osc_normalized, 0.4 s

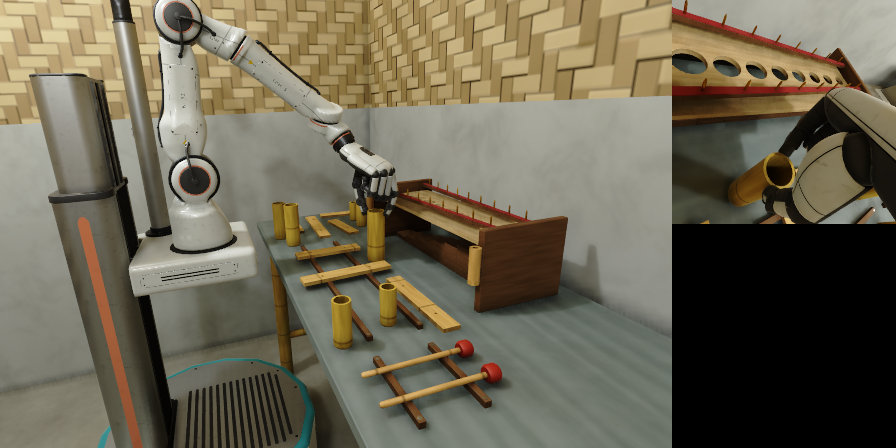R 532 -61 156, 0 0 -100, 71 -70 0, 26, tips 21 35 176, 22 99 178, 9 64 89, -14 60 80, -31 60 72. Base. Camera 111 -1031 434, 28 91 -29, 95 -31 -4

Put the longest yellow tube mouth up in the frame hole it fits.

[0.004, 0.003, 0.255, 0.000, 0.000, 0.000, 0.85, 0.000, 0.000, 0.000, 0.000, 0.000, 0.000, 0.000, 0.000, 0.000, 0.000, 0.000, 0.000, 0.000, 0.000, 0.000, 0.000, 0.000, 0.000]
